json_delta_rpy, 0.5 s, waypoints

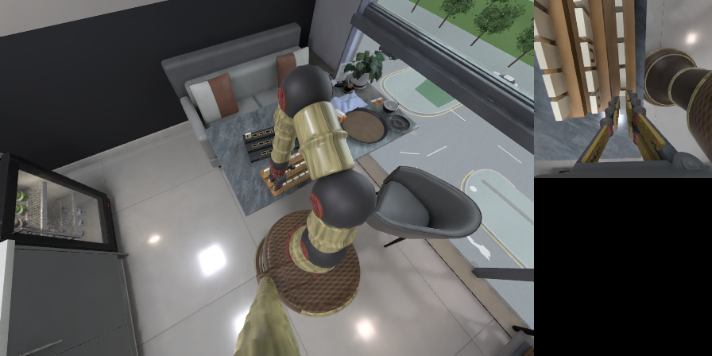R 401 -9 69, 0 0 -100, -98 -19 1, 11. Base. Camera 37 172 1017, 41 -14 -90, -31 -95 0

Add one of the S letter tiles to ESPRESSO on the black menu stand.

{"arm": {"position": {"x": 90.5, "y": 4.7, "z": 97.1}, "rotation": {"roll": -0.1, "pitch": -0.2, "yaw": -47.2}, "grip": 0.06}}
